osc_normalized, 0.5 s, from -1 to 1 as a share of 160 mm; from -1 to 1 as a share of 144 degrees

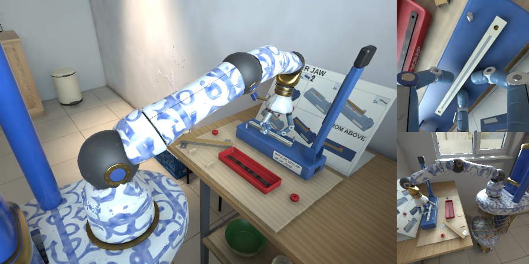R 645 67 835, -20 1 -98, 98 -1 -20, 30, tips 0 -24 133, 20 11 132, -20 11 132. Base. Camera -44 -425 1355, 50 68 -54, 80 -60 -1

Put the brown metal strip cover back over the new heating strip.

[-0.006, 0.006, 0.067, 0.000, 0.000, 0.000, 0.54, 0.000, 0.000, 0.000, 0.000, 0.000, 0.000, 0.000, 0.000, 0.000, 0.000, 0.000, 0.000]
